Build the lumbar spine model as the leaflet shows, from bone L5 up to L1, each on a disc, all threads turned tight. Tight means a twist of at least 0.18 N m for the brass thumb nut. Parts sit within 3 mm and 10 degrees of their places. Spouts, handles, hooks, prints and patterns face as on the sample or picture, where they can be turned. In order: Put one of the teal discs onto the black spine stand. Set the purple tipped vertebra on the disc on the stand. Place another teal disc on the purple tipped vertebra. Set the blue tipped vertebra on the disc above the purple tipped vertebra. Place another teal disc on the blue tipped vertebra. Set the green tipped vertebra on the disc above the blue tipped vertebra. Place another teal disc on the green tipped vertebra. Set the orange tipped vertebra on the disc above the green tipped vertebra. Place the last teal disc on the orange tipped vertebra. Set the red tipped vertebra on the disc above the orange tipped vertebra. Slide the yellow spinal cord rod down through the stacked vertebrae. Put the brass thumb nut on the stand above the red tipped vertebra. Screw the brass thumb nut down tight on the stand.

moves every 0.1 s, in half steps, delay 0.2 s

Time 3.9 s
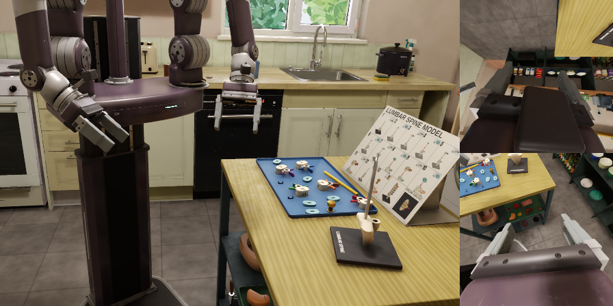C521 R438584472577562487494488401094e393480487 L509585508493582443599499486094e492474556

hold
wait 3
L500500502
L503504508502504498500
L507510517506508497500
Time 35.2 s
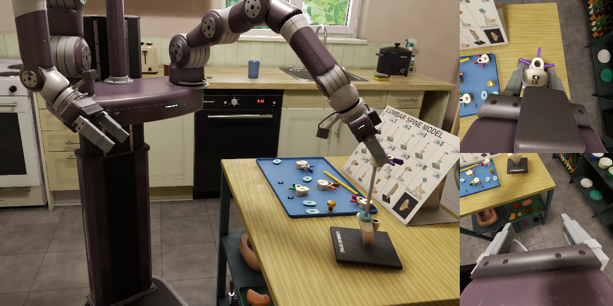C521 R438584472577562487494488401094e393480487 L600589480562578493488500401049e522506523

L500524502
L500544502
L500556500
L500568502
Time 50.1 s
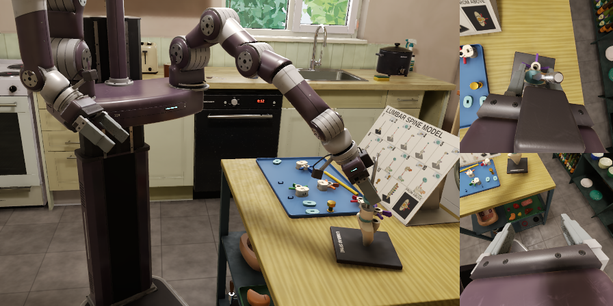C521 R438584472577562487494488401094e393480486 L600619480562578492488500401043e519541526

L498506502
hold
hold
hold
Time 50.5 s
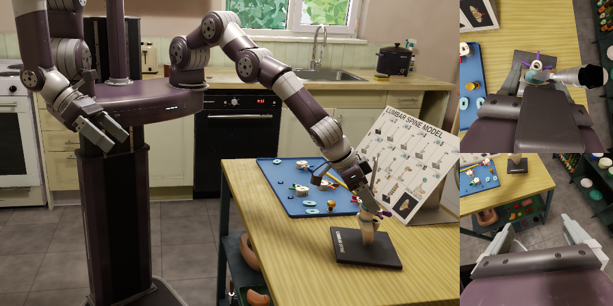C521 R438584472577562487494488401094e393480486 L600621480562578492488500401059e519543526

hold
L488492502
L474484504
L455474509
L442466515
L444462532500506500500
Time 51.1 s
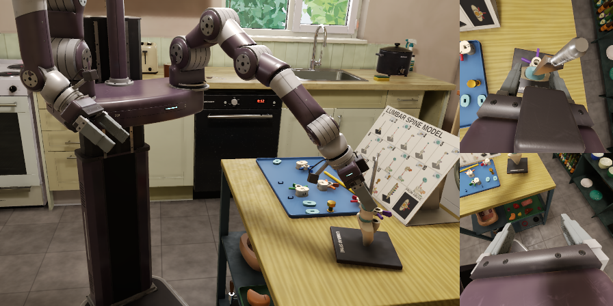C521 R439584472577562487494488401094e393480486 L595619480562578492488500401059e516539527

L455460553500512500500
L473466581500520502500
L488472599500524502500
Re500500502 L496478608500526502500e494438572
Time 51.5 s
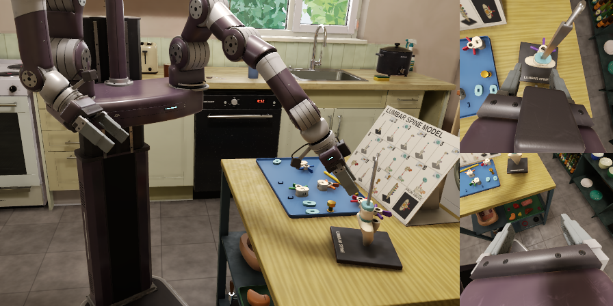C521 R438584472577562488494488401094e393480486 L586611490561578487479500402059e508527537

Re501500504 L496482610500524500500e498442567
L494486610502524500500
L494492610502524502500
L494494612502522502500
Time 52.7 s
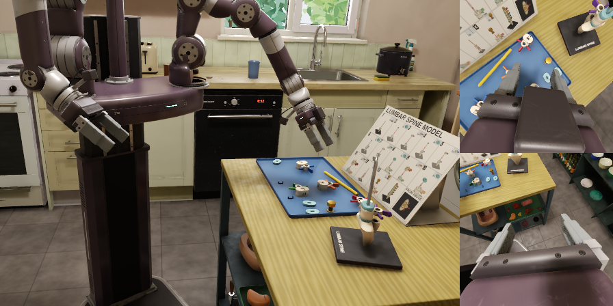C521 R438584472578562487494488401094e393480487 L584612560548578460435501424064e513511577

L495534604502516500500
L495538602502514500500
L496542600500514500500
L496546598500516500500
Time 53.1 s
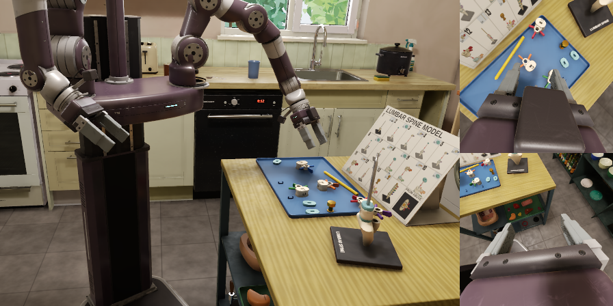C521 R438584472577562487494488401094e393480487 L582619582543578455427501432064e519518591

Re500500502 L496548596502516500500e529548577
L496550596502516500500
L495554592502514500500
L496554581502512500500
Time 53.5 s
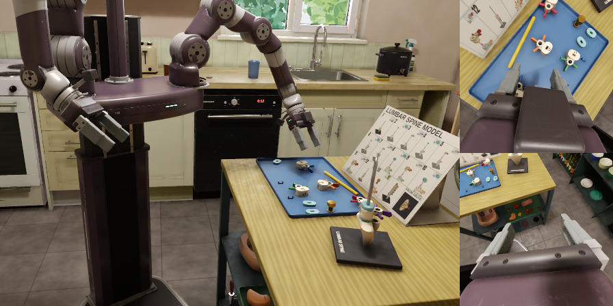C521 R439584472577562487494488401094e393480487 L582630603537578450419501442064e524529607

L497550565502510500500
L500540538502508500500
L500530516
hold
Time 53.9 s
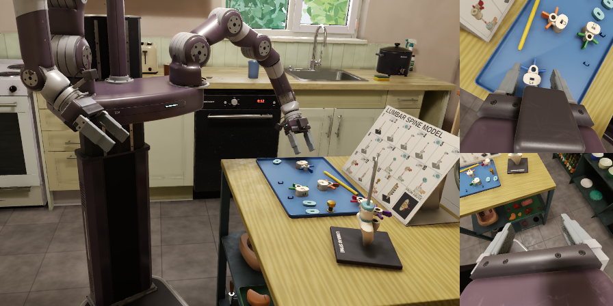C521 R438584472577562487494487401094e393480487 L581639614533578447415500448064e525543616

L500502498
hold
hold
hold
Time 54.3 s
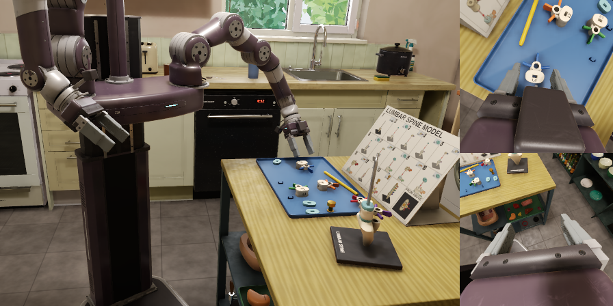C521 R438584472577562487494488401094e393480487 L581641615533579448415501448064e525545616

hold
L502498498
L501500496
hold
hold
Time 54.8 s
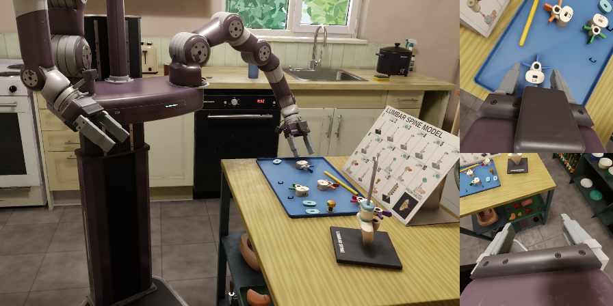C521 R438584472577562487494487401094e393480487 L581641614533579448415501447064e525545616

hold
L498508498
L497522496
L497538496
L497546496
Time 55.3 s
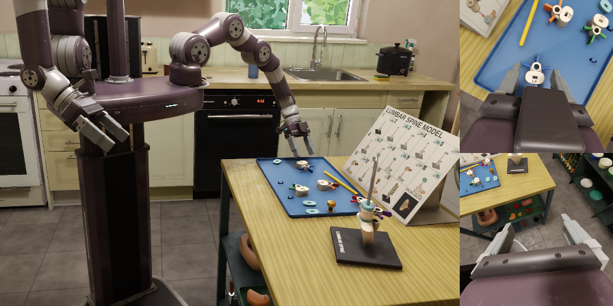C521 R438584472577562487494487401094e393480487 L581643614533579448415501448064e525547616

L498538498
L498526500500500498500
hold
L498502498
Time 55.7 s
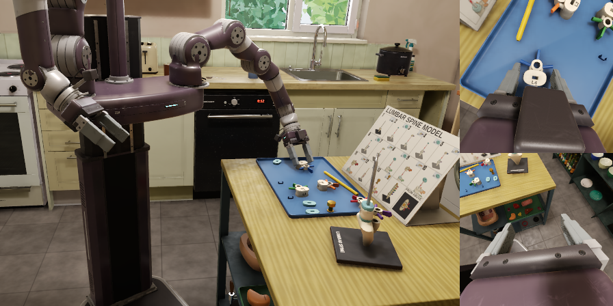C521 R439584472577562487494487401094e393480487 L581651614533579448415501448064e525555616

hold
L500498498500500500460
L500498500500500500460
L498498498500500500460
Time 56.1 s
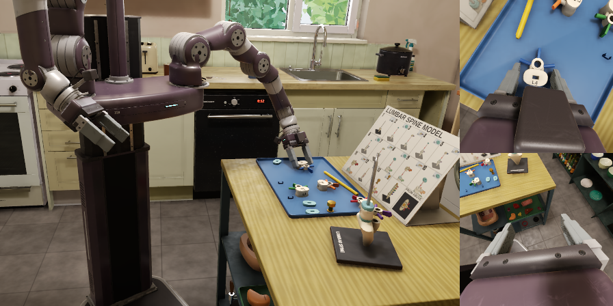C521 R438584472577562487494487401094e393480487 L581652614533578448415501448062e525556616

L498498498500500500490
L500498498500500500490
L500498500500500500490
hold
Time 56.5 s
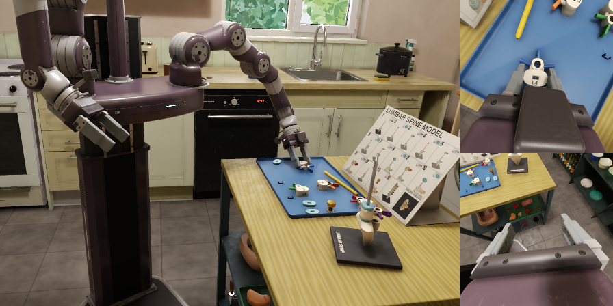C521 R438584472577562487494487401094e393480487 L581652614533578447415501448047e525556616

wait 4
L498484498
L499468496
L500446488500498500500
L502428471500496500500
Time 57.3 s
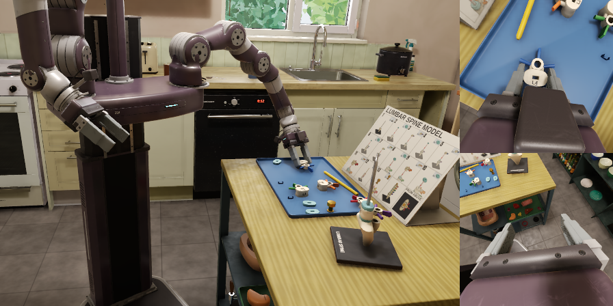C521 R439584472577562487494487401094e393480487 L581650614534578448415501447047e525553616

L507414448500490500500
L508412430500486500500
L510414418498484500500
L512416413498484500500
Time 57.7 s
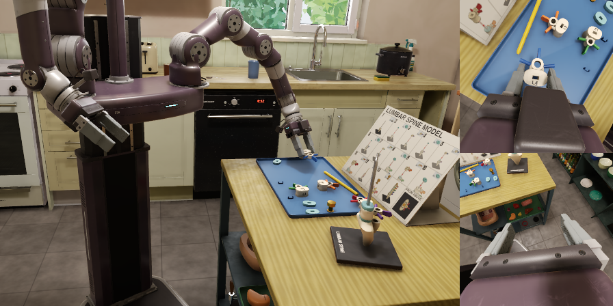C521 R438584472577562487494487401094e393480487 L583632603538579451420502440047e525534610

L512418413498484500500e480426432
L511420411498484500500
L511422409498484500500
L511424407498484500500
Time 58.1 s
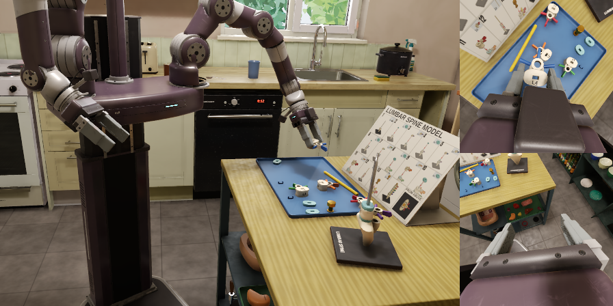C521 R439584472577562487494487401094e393480487 L585617587543578456427502432047e522517596

L513426407498482500500
L512430405498482500500
L512432403498480500500
L514436403500480498500
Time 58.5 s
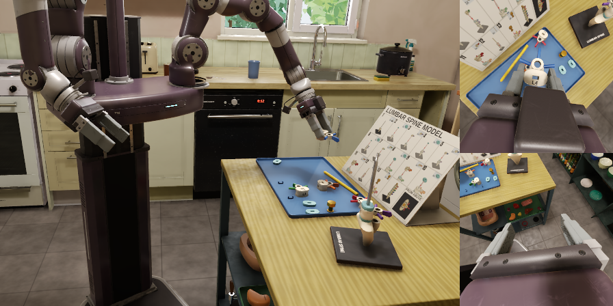C521 R439584472577562487494487401094e393480487 L588602568549578461436501423047e517504582

L514440401500480498500
L512444399498478500500
L514448399498478500500
L515452397500476500500
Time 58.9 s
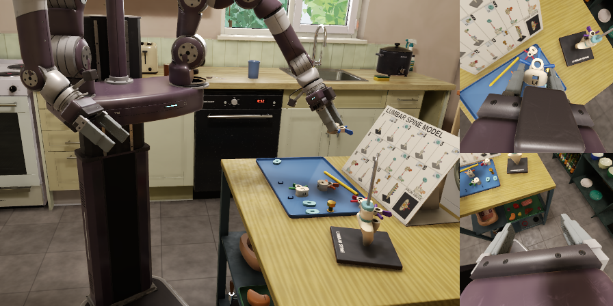C521 R438584472577562487494487401094e393480487 L591590547555578469449501414047e512495569

L515458397500474500500
L515460395500472498500
L515466395500472498500
L513472393500472498500
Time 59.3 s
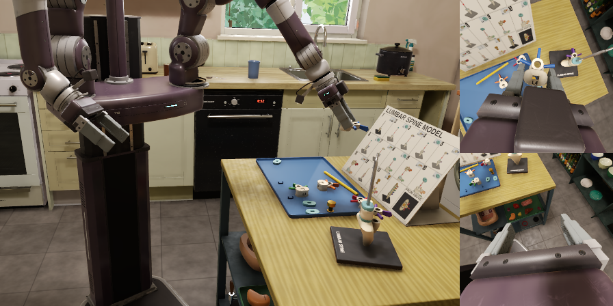C521 R439584472577562487494488401094e393480487 L595581523560578481469501405047e513489555

L515476393498470498500
L515480393498470498500
L510490402500478500500
L507500412500488500500
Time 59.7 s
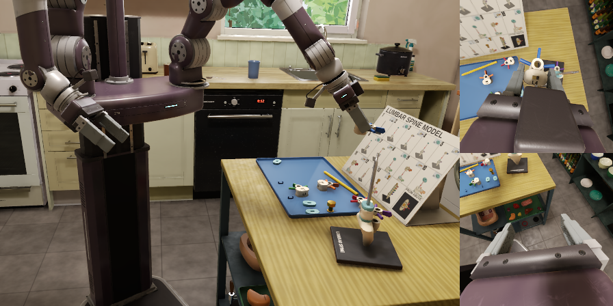C521 R439584472577562487494488401094e393480487 L598577500562578494490500400047e516491539

L507506420498500498500
L508510428498508498500
L506508445500510498500
L505504463
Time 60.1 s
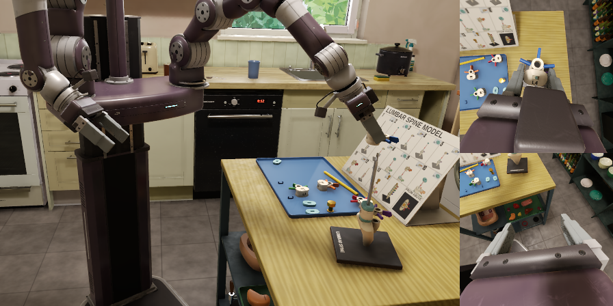C521 R438584472577562487494488401094e393480487 L599579484562578494490501400047e518499528

L503500481498504498500
hold
hold
hold
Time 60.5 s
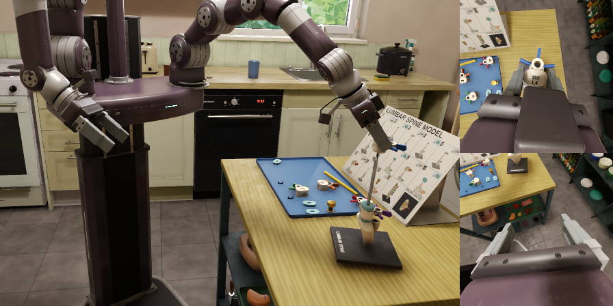C521 R438584472577562487494488401094e393480487 L600580480563578493488500401047e519502526

hold
hold
L497498505
hold
hold
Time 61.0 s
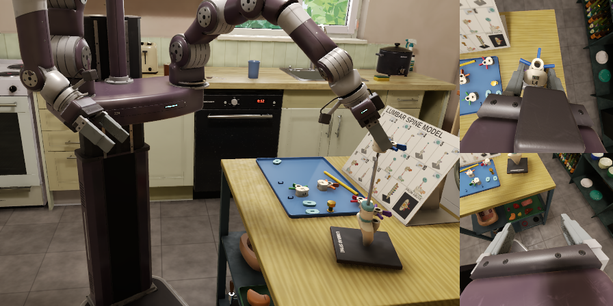C521 R438584472577562487494488401094e393480487 L600580480563578492488500401047e519502526

hold
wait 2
L500502500
L500506500
L500508500
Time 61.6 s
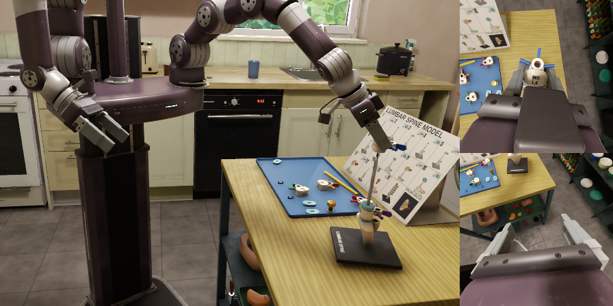C521 R438584472577562487494488401094e393480487 L600580480563578492488500401047e519502526

L498508500
L498508502
L498508502
L498508502
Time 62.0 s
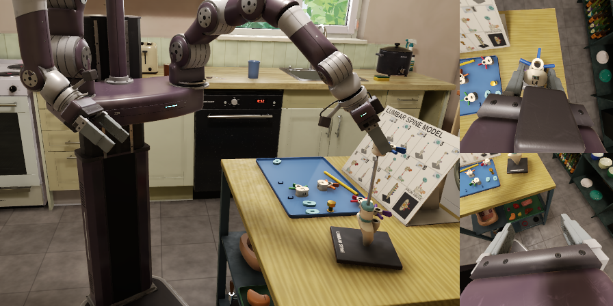C521 R438584472577562487494488401094e393480487 L600582480563578492488500401047e519504525

L498508502
L498508502
L498508502
L498508500
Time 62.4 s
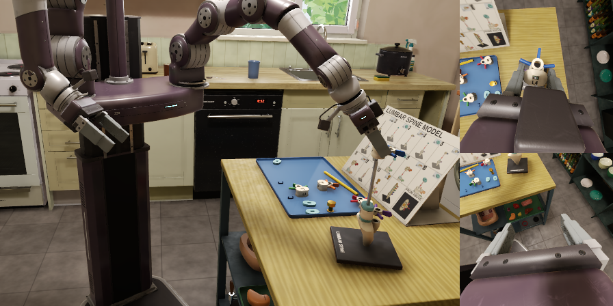C521 R438584472577562487494488401094e393480487 L600584480563578492488500401047e520505525

L498508500
L498508502
L498508502
L498508502
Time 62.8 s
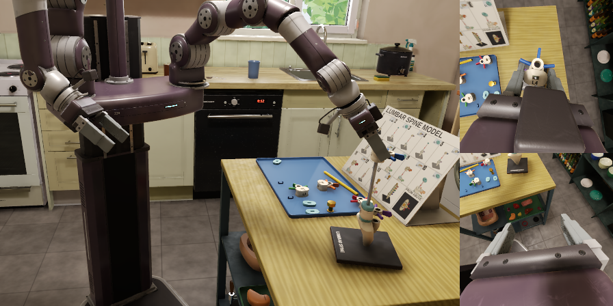C521 R438584472577562487494488401094e393480487 L600587480563578492488500401047e520506525

L498508502
L498508502
L498508502
hold
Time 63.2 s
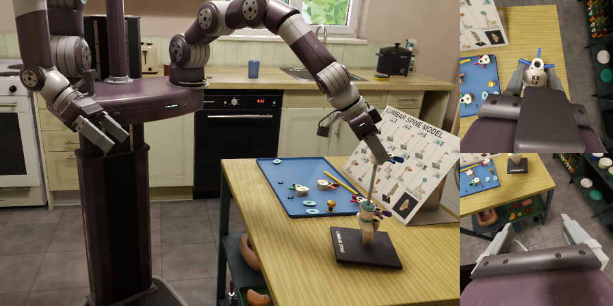C521 R438584472577562487494488401094e393480487 L600589480563578492488500401047e520507524

hold
hold
L498508502
L498522502
L498542502
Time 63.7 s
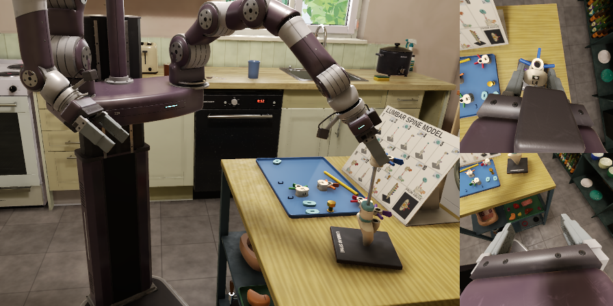C521 R438584472577562487494488401094e393480487 L600590480563578492488500401047e521508524

L500556502
L498564502
L498566502
L498566502
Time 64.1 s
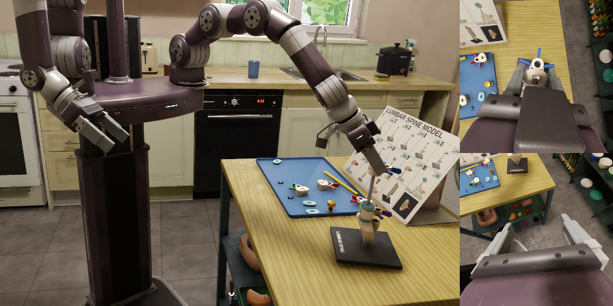C521 R438584472577562487494488401094e393480487 L600601480563578492488500401047e522516523

L498564502
L498552502
L498538502
L498524502
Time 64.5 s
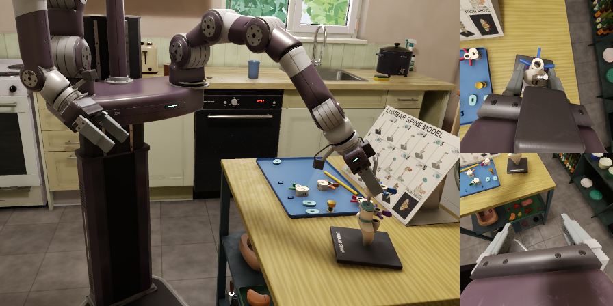C521 R438584472577562487494488401094e393480487 L600613480563578492488500401047e524526521

L498516502500500500516
hold
hold
hold
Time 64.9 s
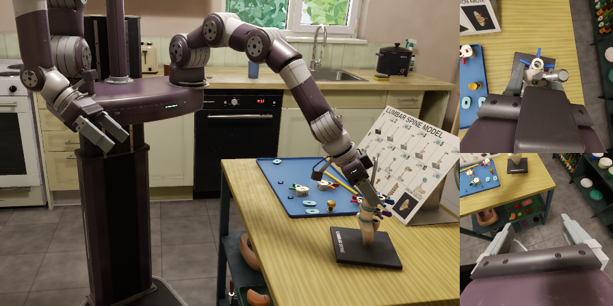C521 R438584472577562487494488401094e393480487 L600618480563578492488500401063e524530521

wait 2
L488492504
L475484506
L454472507
L439464513500502500500
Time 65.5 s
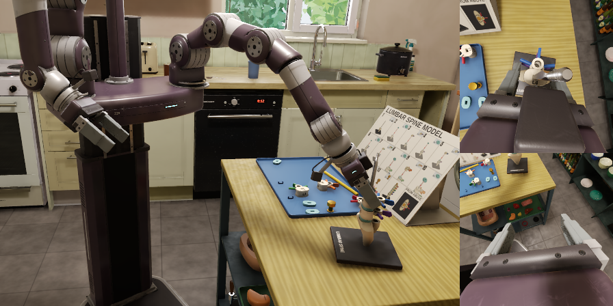C521 R439584472577562487494488401094e393480487 L599617480563578492488500401063e523527521

L440454529500504500500
L448446548500508500500
L464442572500512502500
L477442588500516502500
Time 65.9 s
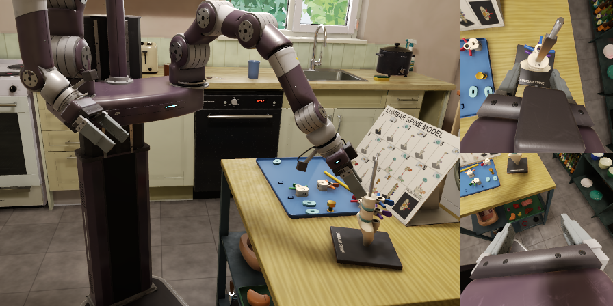C521 R438584472577562487494488401094e393480487 L588610484563577490486499401063e515514526

L482446598500516502500
L480450600502516502500
L479456604502516500500
L479462604502514500500
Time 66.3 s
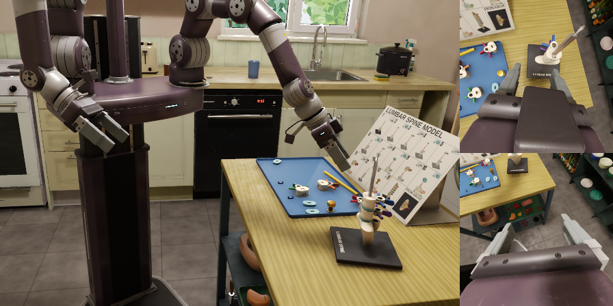C521 R439584472577562487494488401094e393480487 L582598501561578483475499403063e509502542

L479468608500514500500
L481474602500512500500
L488484568
L496494527502502502500
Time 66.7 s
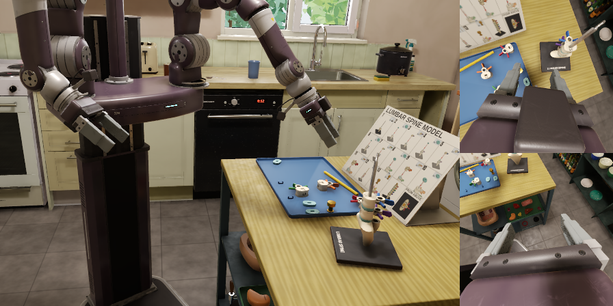C521 R438584472577562487494488401094e393480487 L578590525559577476463500407063e498498559

L501500504
hold
hold
hold
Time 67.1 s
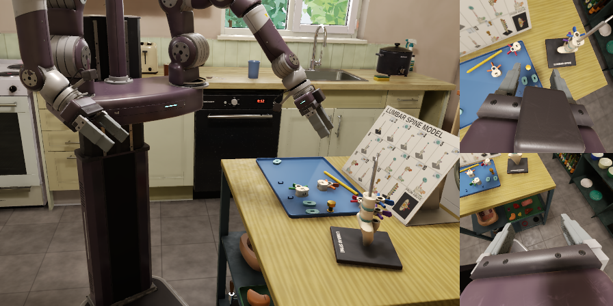C521 R438584472577562487494488401094e393480487 L577589528558578476462500408063e497497561

hold
hold
L498500500
hold
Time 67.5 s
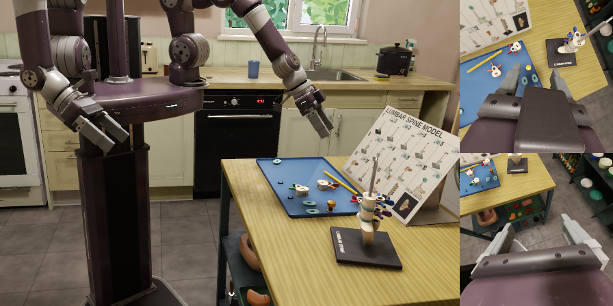C521 R438584472577562487494488401094e393480487 L577589528558578476462500407063e497497561

hold
hold
hold
L497498510500502500482e502494502
L494496531500504500500e488498516
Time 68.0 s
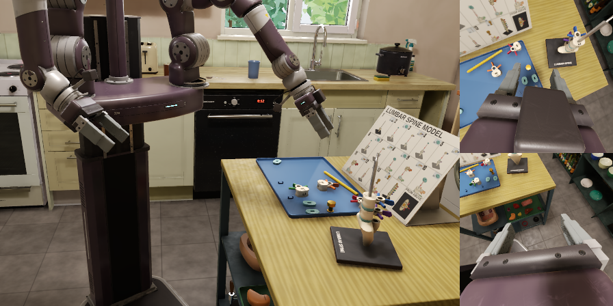C521 R438584472577562487494488401094e393480487 L577590528558578477462500407063e497497561

L489494550500504498500
Re500500500 L488494558500506498500e550434509
L484498571500506500466
L491504602501506496500
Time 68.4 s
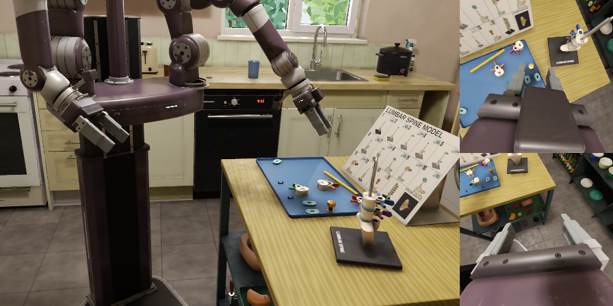C521 R438584472577562487494488401094e393480489 L575589535556579474459499409045e496494564

L490520637505504493495
L484520628503504495500
L477526608500506500500
L475532607
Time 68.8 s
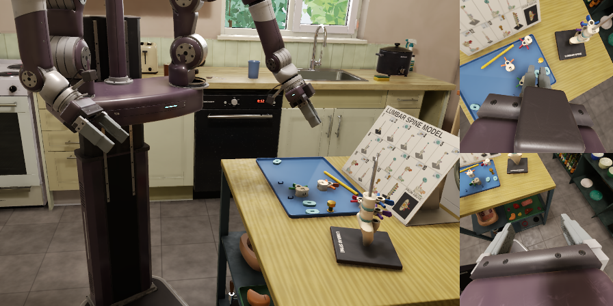C521 R439584472577562487494488401094e393480487 L572591557557577472455501411010e506486573

L477540602502504500500
L480548600
L480554598502502502500
L480558596500502502500
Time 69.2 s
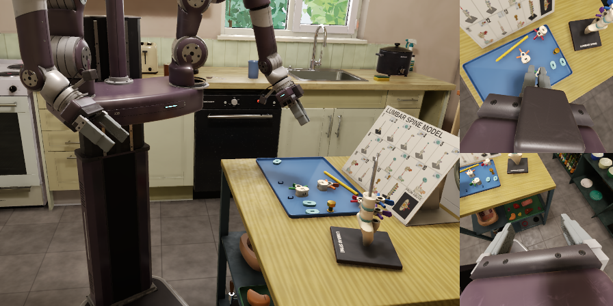C521 R438584472578562487494488401094e393480487 L568598576556577471452501412010e511491587

L481560594
L481564592502502500500
L481568588502502502500
L482572584502502502500
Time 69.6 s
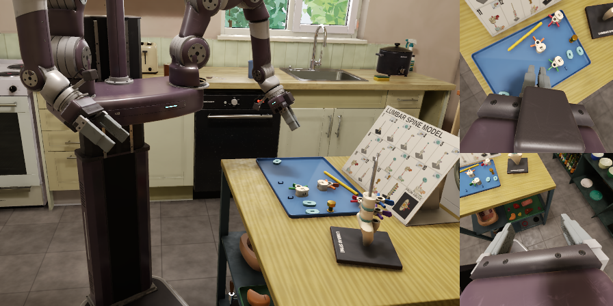C521 R438584472577562487494488401094e393480487 L565610596555578470451501413010e514502604

L482576582502502502500
L484578581502504500500
L484576573
L485572565502502502500
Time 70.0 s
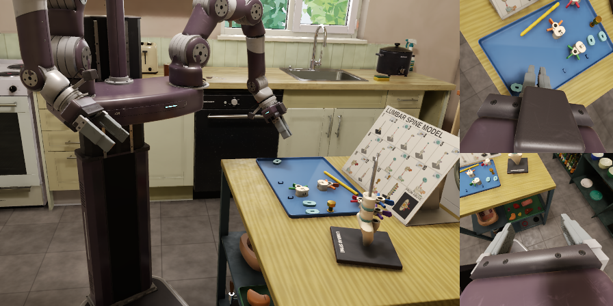C521 R438584472577562487494488401094e393480487 L561628616554578469449501414010e515517620

L489562546502502502500
L493546523
L497526507
L498510500
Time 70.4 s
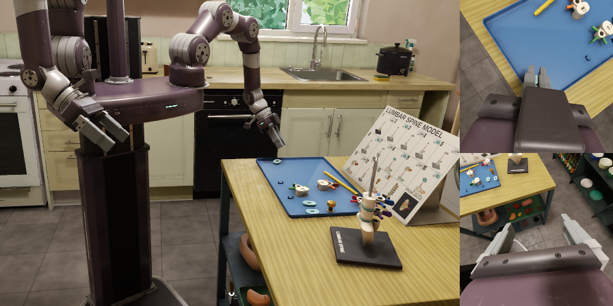C521 R438584472577562487494487401094e393480487 L559641626554578468447501415010e513530628

hold
hold
hold
hold
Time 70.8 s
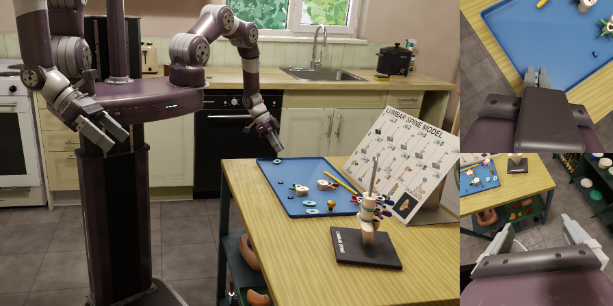C521 R438584472577562487494487401094e393480487 L559642627553578468448501415010e514532628

hold
L499498494
hold
hold
hold
